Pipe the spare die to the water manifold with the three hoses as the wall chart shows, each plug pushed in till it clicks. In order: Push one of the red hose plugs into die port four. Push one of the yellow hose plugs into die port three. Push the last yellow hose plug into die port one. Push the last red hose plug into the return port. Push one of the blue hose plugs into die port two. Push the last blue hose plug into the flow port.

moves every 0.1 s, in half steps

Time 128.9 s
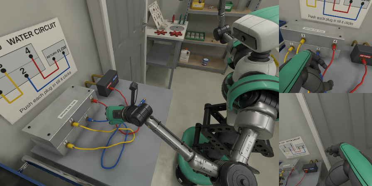C543 R569530482445553435418482555096t515488623i521606624m504606625r487607622l472604602e650587510 L471621354497573568600499506021t515478624i515428625m506456574r490460566l479461560e566614280

L540506534498538500500
L540508538498538500500
L542510542496540502500
L542512544496540502500
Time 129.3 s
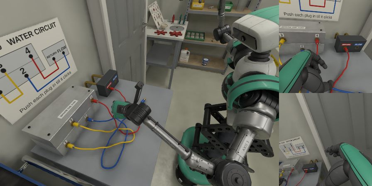C543 R569530482445553435418482555096t515488623i521606624m504606625r487607622l472604602e650587510 L480623362515575565597499477021t515478624i515428625m506456574r490460566l479461560e564617283

L544514546498540502500
L544520548498540500500
L542524548498538500500
L538526546498534502500
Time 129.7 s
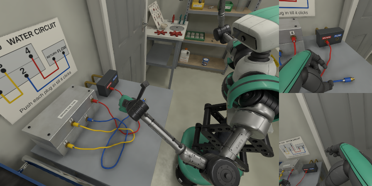C543 R569530482445553435418482555096t515488623i521606624m504606625r487607622l472604602e650587510 L491627373534576555586500448021t515478624i515428625m506456574r490460566l479461560e560622289

L530526537498522502500
L519522525500510500500
L511514511
hold
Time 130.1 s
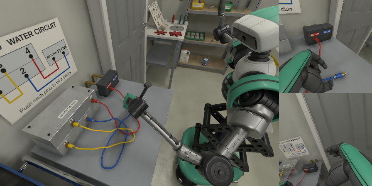C543 R569530482445553435418482555096t515488623i521606624m504606625r487607622l472604602e650587510 L495631377537576552581500442021t515478624i515428625m506456574r490460566l479461560e560624291

L500498500500500500500
hold
L500500500
Le499474482
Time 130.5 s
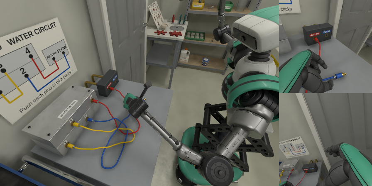C543 R569530482445553435418482555096t515488623i521606624m504606625r487607622l472604602e650587510 L495631377537576552581500442021t515478624i515428625m506456574r490460566l479461560e560624291

Le498452470
Le498444470
L500498500e499448476
Le499450480
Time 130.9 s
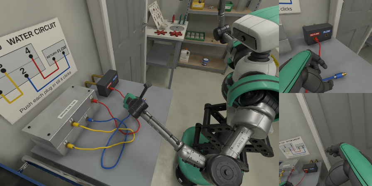C543 R569530481445553435418482555096t515488623i521606624m504606625r487607622l472604602e649587510 L495631378538576552581500442021t515478624i515428625m506456574r490460566l479461560e559613285

Le499456484
Le497458488
Le499464490
Le500470492
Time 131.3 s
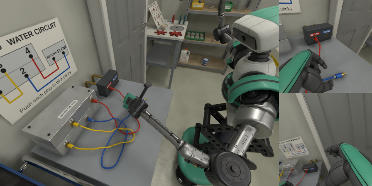C543 R569530482445553435418482555096t515488623i521606624m504606625r487607622l472604602e649588510 L494631377538576552581500442021t515478624i515428625m506456574r490460566l479461560e559605283

hold
hold
hold
hold
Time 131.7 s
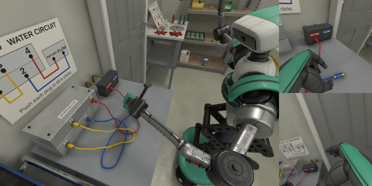C543 R569530482445553435418482555096t515488623i521606624m504606625r487607622l472604602e649588510 L494631377538576553581500442021t515478624i515428625m506456574r490460566l479461560e559603282

L506506510
L513516521
L518526531
L520530533500500502500
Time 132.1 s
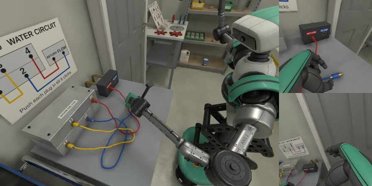C543 R569530482445553435418482555096t515488623i521606624m504606625r487607622l472604602e649588510 L497635382537576552581500442021t515478624i515428625m506456574r490460566l479461560e559604283

L518532531
L515530527
L511530521
L509530516
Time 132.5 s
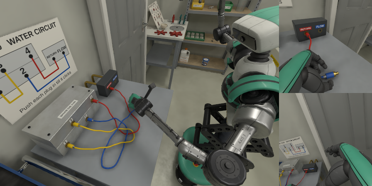C543 R569530482445553435418482555096t515488623i521606624m504606625r487607622l472604602e649588510 L500642387537577552581500442021t515478624i515428625m506456574r490460566l479461560e558607284

L504522508
L502514502
hold
hold
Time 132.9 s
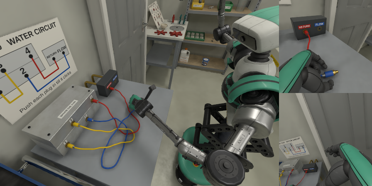C543 R569530481445553435418482555096t515488623i521606624m504606625r487607622l472604602e649588510 L500644388537577553582501442020t516478624i515428625m506456574r490460566l479461560e558608285

Lt499500500i500501500
Lt499494499i500507499m500500499r500499499l500500499
Lt499488498i501512498m500500497r500500497l501500497
Lt500481496i502518495
L502500500t500483495i502516495m500500497r500500497
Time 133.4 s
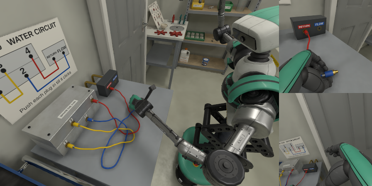C543 R569530482445553435418482555096t515488623i521606624m504606625r487607622l472604602e649588510 L500644388537577552581500442005t517468623i516439623m506456571r490460563l479461558e558608285

L500498500t500487496i502512496m500500497r500500497l501500497
Lt500494499i501506499m500500497
Lt499499500i500502500m500500497r500500497
Lt500498500m500500497r500499497l500500498
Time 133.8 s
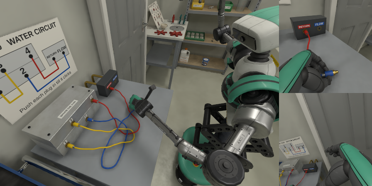C543 R569530482445553435418482555096t515488623i521606624m504606625r487607622l472604602e649588510 L500644388537577552581501442004t516467623i516440624m506456568r490460560l479461555e558608285

Lt500496499i500504499m500500497l500500498
Lm500500497r500499498l500500498
Lm500500497r500499498l500499498
Lm500499498
L500494500r499499499
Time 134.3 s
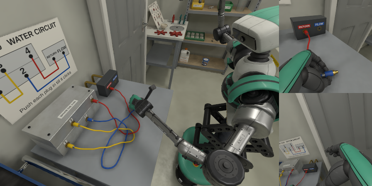C543 R569530482445553435418482555096t515488623i521606624m504606625r487607622l472604602e649588510 L500644388537577553581501442004t516467623i516440624m507456563r490459557l479460552e558608285

L502488500m500499499r499499499l500499499
L502488500
L500494500r500498499l500499499
hold
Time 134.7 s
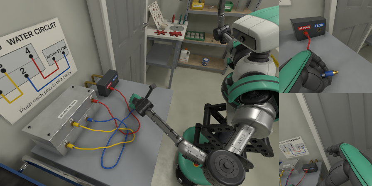C543 R569530482445553435418482555096t515488623i521606624m504606625r487607622l472604602e649588510 L500642388537577553581501442004t516467623i516440624m507455563r490457556l478459551e558607284

Ll500499500
L502500502t500495499i501506499
L511498519t500494499
L522498541500498500500t500493499
L529498565500496500500t501492498i501507498e481506523
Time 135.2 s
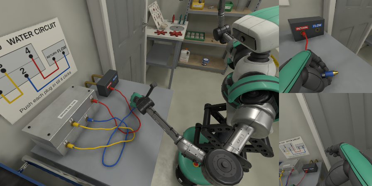C543 R569530481445553435418482555096t515488623i521606624m504606625r487607622l472604602e649588510 L502642392537577553582500443004t515467623i516440624m507455562r490456556l478458551e557608286

L534498580500496500500i501508498e474510533
L532496586500494500500t501491498i501510497
L528496589500490498500t502489497i502512496
L520496589500488498500t501491498i501509497
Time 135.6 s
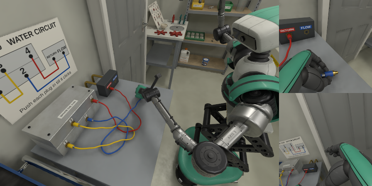C543 R569530482445553435418482555096t515488623i521606624m504606625r487607622l472604602e649588510 L509642409535577554584500446003t515466624i516441625m507455562r490456556l478458551e551611294

L514496589500486500500t502488496i502511496
L505494590500480500500t502486495i502513495
L496494588500474498500t503483494i503515494
L486494577502468496500t503482493i503518493
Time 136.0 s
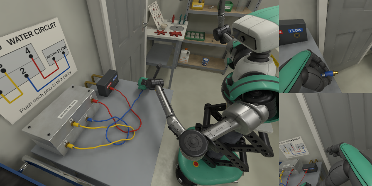C543 R569530481445553435418482555096t515488623i521606624m504606625r487607622l472604602e649588510 L510641428528576558591498458003t515466623i516441624m507455562r490456556l478458551e544616309

L477492561502462498500t503480492i503520492
L472492541502460498500e489508555
L469494526502460496500t503479492i503521491
L471494513502460496500
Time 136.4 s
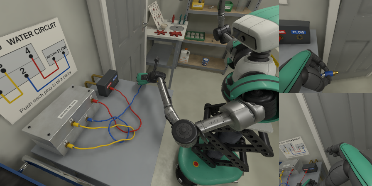C543 R569530482445553435418482555096t515488623i521606624m504606625r487607622l472604602e649587510 L504640438514575565599496484002t515465623i517441625m507455562r490456556l478458551e542618321

L474496507502462498500
L476496503502462498500
L476498499502460498500
L476498497502460498500
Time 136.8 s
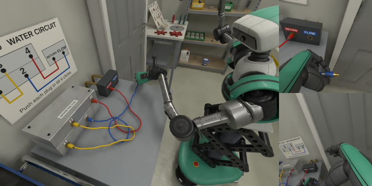C543 R569530482445553435418482555096t515488623i521606624m504606625r487607622l472604602e650587510 L498639440497574568599494511001t513465623i521442625m507455562r490456556l478458551e541621328

L476496495502462498500
L476496493504462498500e498498530
L474496491504462498500
L473496489502462498500t504482494i498518493
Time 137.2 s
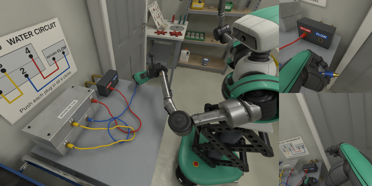C543 R569530482445553435418482555096t515488623i521606624m504606625r487607622l472604602e650587510 L491638438477572565591492541001t513465623i521442625m507455562r490456556l478458551e541621336

L473498487502462498500t504485495i498515494
L473498487504462498500t504487496i499513495
L475496485504462498500t504489497i502512496
L477496485504462498500t503491498i501509497
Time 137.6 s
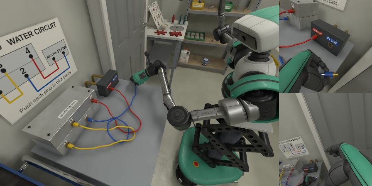C543 R569530482445553435418482555096t515488623i521606624m504606625r487607622l472604602e649587510 L485637435463571560578489561003t512466623i517441625m507455562r490456556l478458551e541621342

L477496487504462500500t503488497i501512496e500490538
L477498487502462500500t503489497i501510497
L477498487502462500500t502490497i501509497
L475498485504462500500i502510497
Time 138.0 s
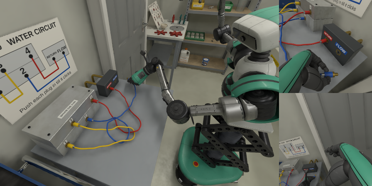C543 R569530482445553435418482555096t515488623i521606624m504606625r487607622l472604602e649587510 L480637432448570549559487580003t512466624i516441625m507455562r490456556l478458551e542620350

L473496485504462500500t502491497
L467498482504462500500
L463500480504464502500
L463500482502476502500
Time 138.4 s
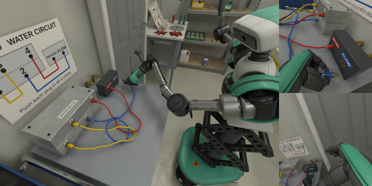C543 R569530482445553435418482555096t515488623i521606624m504606625r487607622l472604602e649587510 L472637428436568534533485593003t511466624i517441625m507455562r490456556l478458551e544617360

L467500488500488500500t502489497i501511496
L480500493500496500500t502491498i501510497
hold
hold
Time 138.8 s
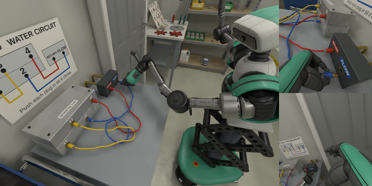C543 R569530482445553435418482555096t515488623i521606624m504606625r487607622l472604602e649587510 L468637426435568532530485594003t511466624i517441625m507455562r490456556l478458551e544616361

hold
L498494496500496500500
L494490494500492498500t502490497
L490488495500490496500
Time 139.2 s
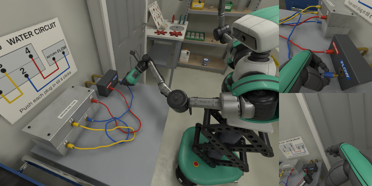C543 R569530482445553435418482555096t515488623i521606624m504606625r487607622l472604602e649587510 L467636426434569531528484595003t511466624i517442625m507455562r490456556l478458551e544615362

L490490497500490496500
L492494498
hold
hold
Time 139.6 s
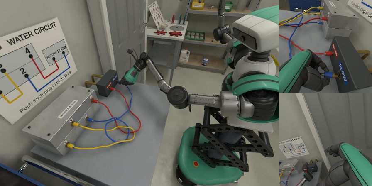C543 R569530482445553435418482555096t515488623i521606624m504606625r487607622l472604602e649587510 L465635425434570528523484596003t510466624i517441625m507455562r490456556l478458551e544612364

hold
L500500496
L498502496
L496502496
L494502498
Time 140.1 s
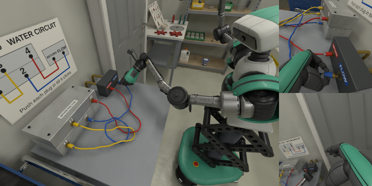C543 R569530482445553435418482555096t515488623i521606624m504606625r487607622l472604602e649587510 L465635424434570528523484596003t510466624i517441625m507455562r490456556l478458551e544612364

L494500500
L494498502
L494498502
L494500500
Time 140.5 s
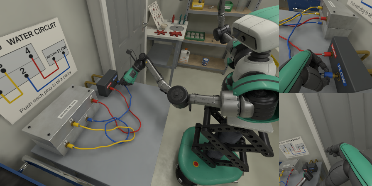C543 R569530482445553435418482555096t515488623i521606624m504606625r487607622l472604602e649587510 L464635425434570528523484596003t510466624i517441625m507455562r490456556l478458551e544612365

L494500502
L494498502
hold
L498498502500500500500i501511496
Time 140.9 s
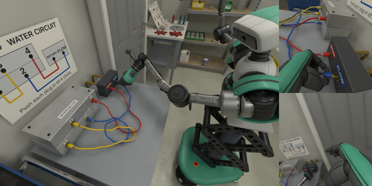C543 R569530481445553435418482555096t515488623i521606624m504606625r487607622l472604602e649587510 L463635425434570528523484596002t509465623i517441625m507455562r490456556l478458551e544611366

Lt504488496i502513494
Lt504486495i502516493
Lt505483494i503518492
Lt506481493i503519492
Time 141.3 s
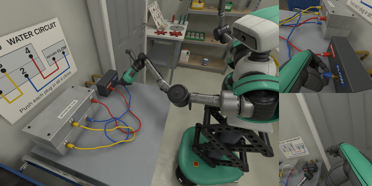C543 R569530482445553435418482555096t515488623i521606624m504606625r487607622l472604602e649587510 L463635425434570527523484596001t508465623i516442624m507455562r490456556l478458551e544611366

L500500502500496498500t507475490i504525488
L502498508498488496500t507474490
L503498514498484494500i503526488e517458551
L503498518500482492500t508475490e525444565
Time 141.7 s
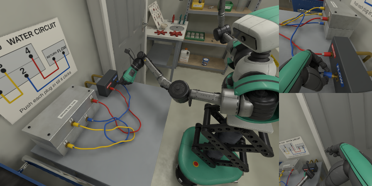C543 R569530481445553435418482555096t515488623i521606624m504606625r487607622l472604602e649587509 L463635426434572522516485598000t507463622i518442625m507455562r490456556l478458551e546607372

L501496514500486494500e529448559
L498496510t509476490i504527486e520470539
Le509486518
hold
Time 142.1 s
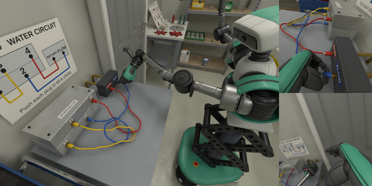C543 R569530481445553435418482555096t515488623i521606624m504606625r487607622l472604602e649588509 L463635427435574517509485598000t507463623i517442625m507455562r490456556l478458551e550600380

hold
hold
hold
L496500506500508500500
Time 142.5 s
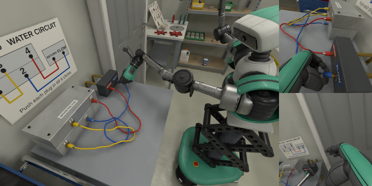C543 R569530481445553435418482555096t515488623i521606624m504606625r487607622l472604602e650587509 L463635427435574517509485598000t507463623i518442625m507455562r490456556l478458551e550600380

L494498506500516500500e474510459
L494500506500522500500t510475490
L496500506500524500500
L494498506502522500500
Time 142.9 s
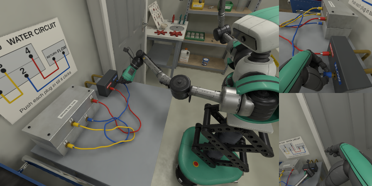C543 R569530481445553435418482555096t515488623i521606624m504606625r487607622l472604602e649588510 L462635427437574524521485597000t508464623i517442624m507455562r490456556l478458551e545603371

L494500506502518500500
hold
hold
hold
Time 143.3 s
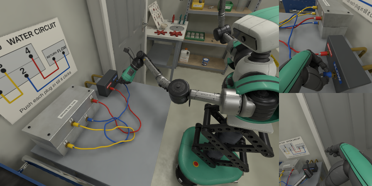C543 R569530481445553435418482555096t515488623i521606624m504606625r487607622l472604602e649588510 L462634427439574529527485595000t508464623i517443624m507455562r490456556l478458551e543604367

L498500504t505487496i501514495
L502498500t501500500i500501500
L508502498t500501500i500499500
L516506493500502500500t500501500i501499500
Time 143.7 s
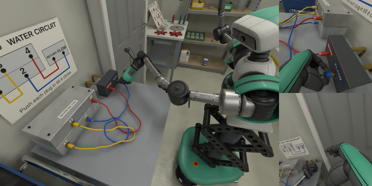C543 R569530482445553435418482555096t515488623i521606624m504606625r487607622l472604602e649588510 L463635427439574530528485595003t509466623i517440625m507455562r490456556l478458551e542605365

L523508489t499502500i500499500
L527508485t500503500i500498500
L520506491i500498499
Lt502503500i500498500m500501502r500501502l500501501
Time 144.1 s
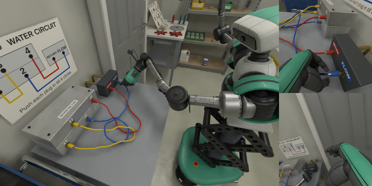C543 R569530481445553435418482555096t515488623i521606624m504606625r487607622l472604602e649588510 L467636424439574530529485595006t508468623i517439624m507455562r490456556l478458551e541609360

L500500500t504503500i499498500m500501506r500502503l501502503
Lt505502501r500502507l501502506
Lt505498501i498499501m500500510r500502509l501502508
L498504500t503496501i499502501
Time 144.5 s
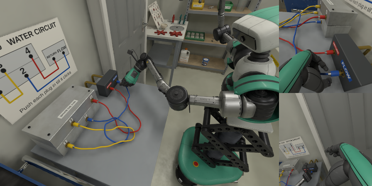C543 R569530482445553435418482555096t515488623i521606624m504606625r487607622l472604602e649588510 L467636424440574530528485595008t514469624i516436625m507457571r490459564l479461558e541609360

L496506500t502495500i500503500
L498506500t501495500i501506500
Lt501495500i501506500
Lt500496500
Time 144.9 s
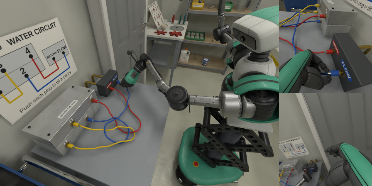C543 R569530482445553435418482555096t515488623i521606624m504606625r487607622l472604602e649588510 L467637424440574530528485595000t515464624i516442626m507456575r490460566l479461560e541609360

Lt500496500i500506500
L500496502t500499499i500503499
L500494506t501490497i502512496m500500498r500500498l500500498
L502494510t502483494i503518493m500500497r500500497l501500497
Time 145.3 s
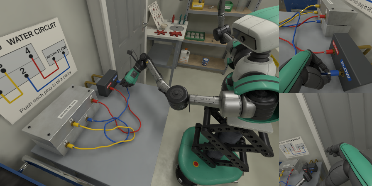C543 R569530481445553435418482555096t515488623i521606624m504606625r487607622l472604602e649588510 L467637425440574530528485595000t515462624i516444626m507456574r490460565l479461559e541608360

L502494510t502481494i503519493
L500494508t502480492i504522491m500500497r500500497l501499497
Lt502478492i504523490m500500497r500500497
Lt503476490i505526488m500500497l501500497
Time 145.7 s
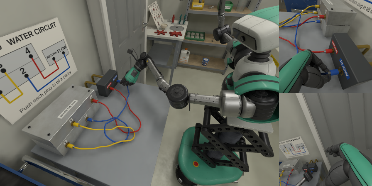C543 R569530481445553435418482555096t515488623i521606624m504606625r487607622l472604602e649588510 L467636426440574530528485595000t515461624i517444626m507456569r490459561l479460555e542608362

L498500500t503473488i505528486m500500497r500500497l500500498
Lt503472487i505530485m500500497l500500498
L496500502m500500497r500499497l500500498
L490502506m500500497l500499498
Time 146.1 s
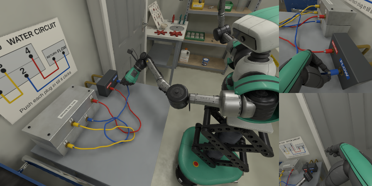C543 R569530481445553435418482555096t515488623i521606624m504606625r487607622l472604602e649588510 L467636426440574530528485595000t515461624i516445626m507456566r490459559l479460553e542608362

L486502509
L482502509m500500497r500499498l500499499
L480502507
L478502507
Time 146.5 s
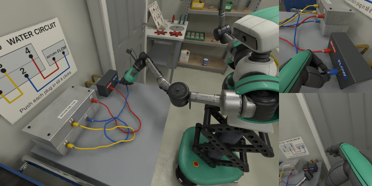C543 R570530481445553435418482555096t515488623i521606624m504606625r487607622l472604602e649588510 L465637427440574530528485595000t514459624i516444626m507456563r490458557l479459552e542607364

L480502507m500499499r499499499l500499499
L484498507
L486498505
L494496502
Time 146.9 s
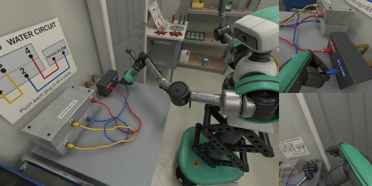C543 R570530481445553435418482555096t515488623i521606624m504606625r487607622l472604602e649588510 L465637427440574530528485595000t513459623i516444626m507455562r490457556l478458551e543607365

L500496500
L504498498
L504496498
L504496498
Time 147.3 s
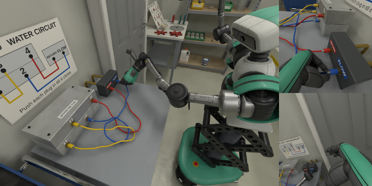C543 R568530482445553435418482555096t515488623i521606624m504606625r487607622l472604602e649588510 L466637427440574530528485595000t514459624i516445626m507455562r490457556l478458551e542608364

hold
hold
L500496500
Lt504483492i504520490m500500502r500500501l500500501
L500494500t502502498i500501497m500501504r500500504l501503503
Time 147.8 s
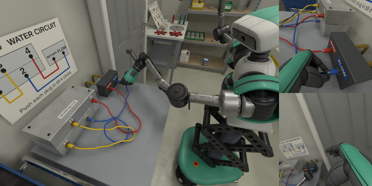C543 R569530482445553435418482555096t515488623i521606624m504606625r487607622l472604602e649588510 L466637427440574530528485595000t513459624i516445626m507455563r490457556l478458551e542608364

L502492500t502517501i499486500m500503508r500501506l501502507
L506482498t502519501i499483500m499501506r500501505l500501504
L510470494t501518501i499483500r500501504l500500503
L517450487500504502500t500508501i500492500m500500502l500500502e487484473
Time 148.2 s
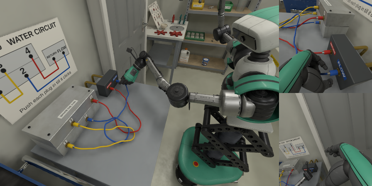C543 R569530482445553435418482555096t515488623i521606624m504606625r487607622l472604602e649588510 L466633426439574530528485595018t516476624i515430625m506457570r490459562l478460556e542607363

L527430485502508506500t500502500i500499500m500500502r500500502e482482457
L531428480505516512500m500500504r500500502l501500502e479492439
L531440482507524518500t500499500
L529456483507530520500
